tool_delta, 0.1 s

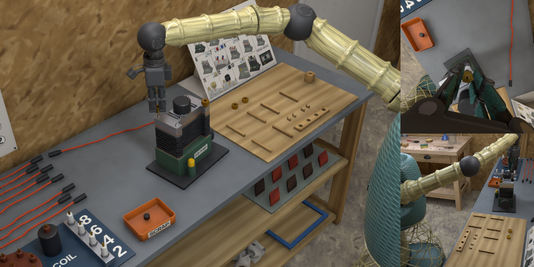R -143 933 1343, 0 100 1, -5 -1 100, 22. Camera 1197, -1 62 79, 100 1 0

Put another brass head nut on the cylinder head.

R500500507500500500478
